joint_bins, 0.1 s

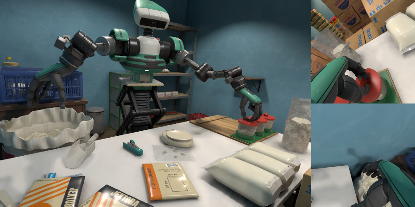R joints 82 53 -69 53 41 -101 119, 554 -589 932, 15 -9 -98, -53 -85 -1, 85, tips 15 -3 124, 21 97 126, 4 97 126, -13 98 122, -27 94 107. L joints 65 20 -47 58 22 -71 48, 708 210 857, -1 0 -100, -93 -36 0, 13, tips 16 -34 123, 24 -61 125, 6 -65 125, -10 -43 56, -22 -42 51. Torso joints 246. Base. Camera 1207 -572 1083, -85 49 -22, 48 87 7

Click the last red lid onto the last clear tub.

128 128 128 128 128 128 128 226 128 128 128 128 128 128 128 128 128 128 128 128 128 128 128 128 128 128 128 128 128 128 45 128 130 128 128 126 128 128 126 128 128 128 128 128 128 128 128 128 128 128
